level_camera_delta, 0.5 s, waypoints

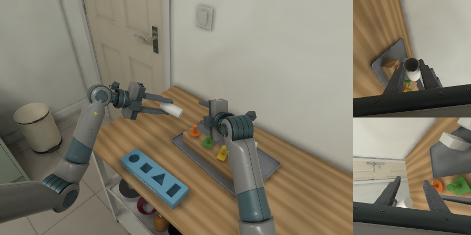R 106 540 665, -24 47 85, 9 88 -46, 63. L -30 542 702, 86 41 30, 34 -90 26, 38. Camera 719, 1 65 76, 100 -1 0

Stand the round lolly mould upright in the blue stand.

R590512445500470431497 L448512437555539535491
